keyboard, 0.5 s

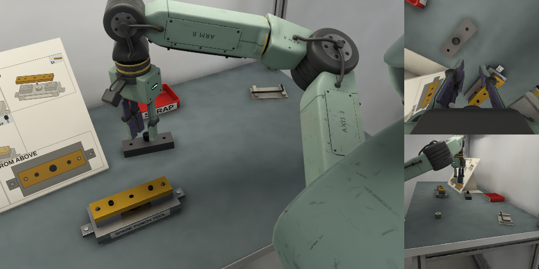R -133 477 592, 0 100 1, 88 1 -47, 32. Base. Camera 587, -2 64 77, 100 2 0

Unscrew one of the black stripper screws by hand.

> d17 f10 s97 e36 x16
